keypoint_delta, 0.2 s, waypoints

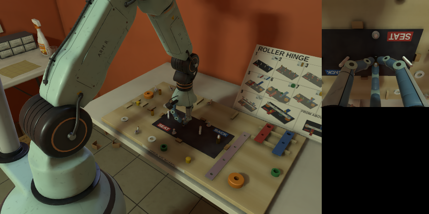R 71 593 756, 0 100 0, -31 1 95, 8, tips 0 -11 146, 11 7 147, -10 6 146. Base. Camera 650, -2 57 82, 100 4 0

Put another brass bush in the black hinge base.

R500505500498500508503500493t501510495i485492492m513494493 B500500500
